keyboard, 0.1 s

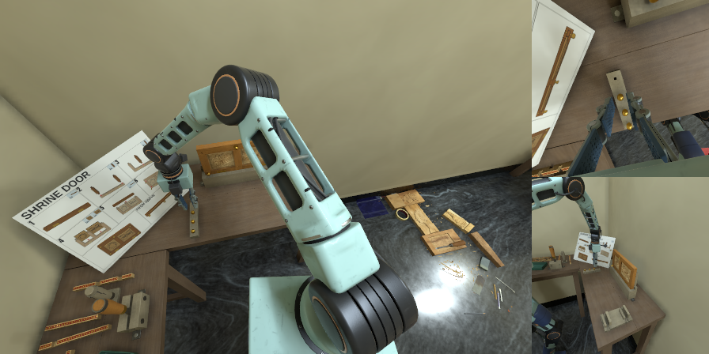R -289 712 406, 2 100 -6, 98 0 20, 25. Base. Camera 794, 0 80 60, 100 0 0

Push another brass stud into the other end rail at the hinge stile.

> a1
